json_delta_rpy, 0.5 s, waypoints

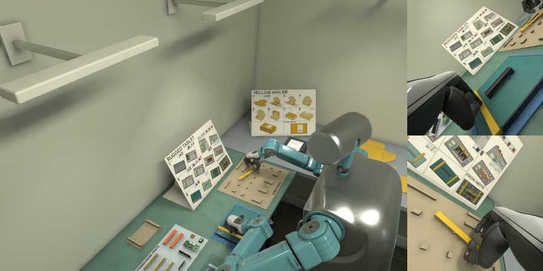R 538 -349 33, 0 0 -100, 96 -28 0, 11, tips 17 29 106, 18 65 108, 6 44 74. L 429 93 32, 28 -6 -96, -94 16 -28, 0, tips 21 -44 80, 17 -47 124, 6 -44 75. Base. Camera 17 927 1145, 46 -70 -55, -84 -54 -2

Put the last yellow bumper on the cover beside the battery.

{"right": {"position": {"x": 2.0, "y": -0.8, "z": -1.0}, "rotation": {"roll": 0.0, "pitch": 0.1, "yaw": 0.0}, "thumb": {"thumb_x": -0.3, "thumb_y": 0.0, "thumb_z": 0.0}, "index": {"index_x": -0.6, "index_y": -0.5, "index_z": -0.3}, "middle": {"middle_x": -0.2, "middle_y": 0.3, "middle_z": -0.3}}, "left": {"position": {"x": -1.7, "y": 1.7, "z": -15.1}, "rotation": {"roll": 0.7, "pitch": 1.2, "yaw": -0.1}, "thumb": {"thumb_x": 0.0, "thumb_y": -0.5, "thumb_z": 0.1}, "index": {"index_x": -1.0, "index_y": -2.0, "index_z": 1.0}, "middle": {"middle_x": 0.0, "middle_y": 0.0, "middle_z": -0.1}}, "base": {"forward": 0.1, "left": 0.0, "turn_left": 0.0}}
